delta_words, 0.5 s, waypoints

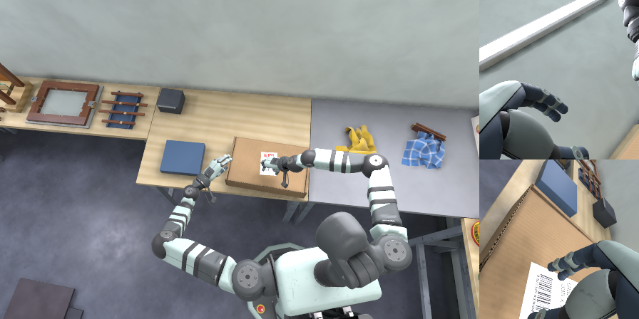R 84 1270 474, -1 100 1, -86 -1 50, 49, tips 11 7 105, 23 68 109, 4 70 108, -9 34 54. L -102 1181 474, 57 58 58, -36 81 -45, 42, tips 12 -13 105, 20 -67 106, 5 -67 105, -8 -34 55. Base. Camera 1397, -4 92 38, 100 4 0

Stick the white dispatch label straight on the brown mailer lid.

R right 59 up 43 near 54 tipnear 1 open 21t501490499i498513497m500511497r500500501 L right 0 open 28t500515500i500486500m500487500r500500499 B500500500
